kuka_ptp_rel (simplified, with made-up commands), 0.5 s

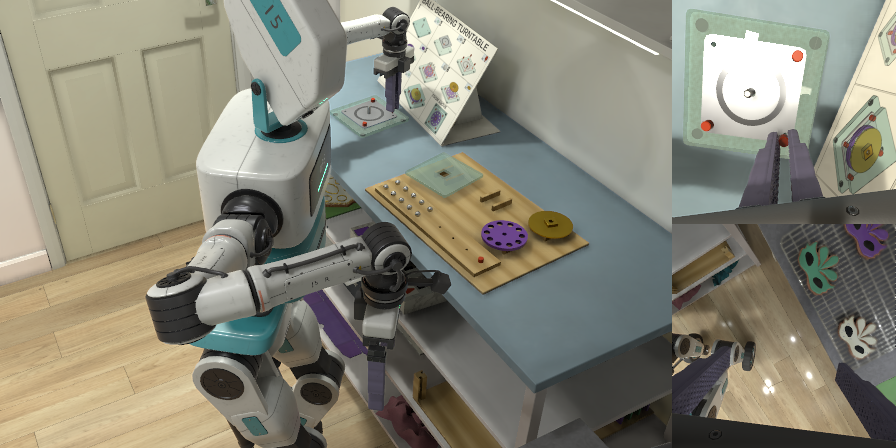R joints 6 110 11 119 116 -94 31, 323 -392 197, 0 0 -100, 0 -100 0, 128. L joints 95 107 -94 68 -92 90 -69, 199 748 48, 0 0 -100, 49 87 0, 11. Torso joints 359. Base. Camera 428 -1289 1194, -15 78 -61, 98 18 -2

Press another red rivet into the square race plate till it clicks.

R: PTP_REL {A1 -0.19, A2 0.15, A3 0.15, A4 0.01, A5 0.09, A6 0.10, A7 0.05}
L: PTP_REL {A1 -0.77, A2 -0.58, A3 -3.66, A4 -0.84, A5 1.97, A6 -3.93, A7 -0.24}
L: GRIP(0.3)
